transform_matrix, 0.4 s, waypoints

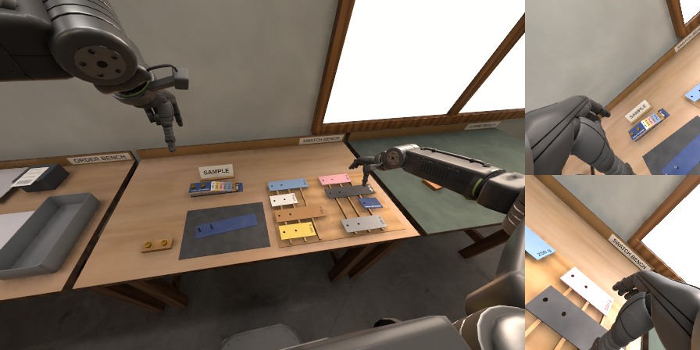R 568 -491 115, 0 4 -100, 100 -3 0, 81, tips 13 -10 103, 18 89 104, 3 90 105, -11 90 102, -24 88 86. L 491 110 422, 0 0 -100, -100 0 0, 61, tips 13 11 103, 13 -89 104, 5 -37 63, -8 -34 57, -18 -32 52. Base. Camera 134 -16 625, 70 -12 -71, -17 -98 0
right matrix: 0.029 1.000 0.003 0.568 0.999 -0.030 0.042 -0.491 0.042 0.002 -0.999 0.115; gripper: 0.081; thumb: 0.013 -0.010 0.103; index: 0.018 0.089 0.104; middle: 0.003 0.090 0.105; ring: -0.011 0.090 0.102; little: -0.024 0.088 0.086
left matrix: 0.000 -1.000 -0.002 0.491 -1.000 0.000 0.002 0.110 -0.002 0.002 -1.000 0.422; gripper: 0.061; thumb: 0.013 0.011 0.103; index: 0.013 -0.089 0.104; middle: 0.005 -0.037 0.063; ring: -0.008 -0.034 0.057; little: -0.018 -0.032 0.052
base: 0.000 0.000 0.000

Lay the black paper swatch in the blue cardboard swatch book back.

right matrix: 0.029 1.000 0.003 0.567 0.999 -0.030 0.042 -0.491 0.042 0.002 -0.999 0.082; gripper: 0.066; thumb: 0.013 -0.001 0.105; index: 0.018 0.080 0.106; middle: 0.003 0.078 0.105; ring: -0.011 0.078 0.102; little: -0.024 0.080 0.090
left matrix: -0.054 -0.999 -0.003 0.487 -0.999 0.054 0.003 0.126 -0.003 0.003 -1.000 0.390; gripper: 0.039; thumb: 0.013 -0.006 0.105; index: 0.013 -0.072 0.105; middle: 0.006 -0.037 0.062; ring: -0.008 -0.034 0.056; little: -0.018 -0.033 0.051
